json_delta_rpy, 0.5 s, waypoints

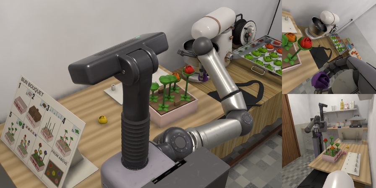R 301 -580 404, 0 0 -100, 28 -96 0, 34, tips 13 12 105, 20 59 105, 5 58 105, -9 35 50. Base. Camera -409 388 1167, 60 -53 -59, -65 -76 2

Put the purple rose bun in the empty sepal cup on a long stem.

{"arm": {"position": {"x": 93.7, "y": 52.2, "z": -8.3}, "rotation": {"roll": -0.3, "pitch": -0.3, "yaw": 8.3}, "grip": 0.24, "thumb": {"thumb_x": 0.0, "thumb_y": 5.3, "thumb_z": -0.4}, "index": {"index_x": -0.5, "index_y": -2.0, "index_z": -0.9}, "middle": {"middle_x": 0.0, "middle_y": -2.4, "middle_z": -0.6}, "ring": {"ring_x": 0.0, "ring_y": 0.0, "ring_z": 0.6}}}
